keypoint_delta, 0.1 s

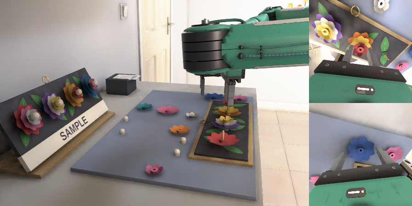R 249 375 1226, 0 100 0, 99 0 11, 92. L 249 327 973, 0 100 -1, 4 1 100, 41. Base. Camera 418, -1 33 95, 100 2 0

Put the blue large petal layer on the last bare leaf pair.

R500505500 L500506500500499496501499505 B500500500
